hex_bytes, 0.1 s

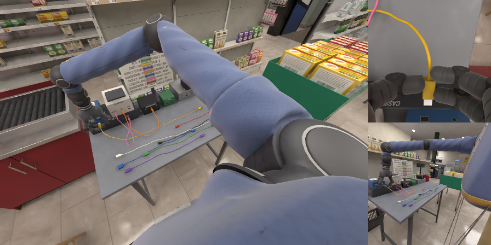R -512 662 513, -7 100 3, -86 -4 -51, 7, tips 0 -17 158, 15 10 159, -15 16 160. Base. Head -36 50. Camera 779, 0 77 64, 100 0 0

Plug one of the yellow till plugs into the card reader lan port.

7B87FA81681980080EFFF800800800800800800800800800800800800800800
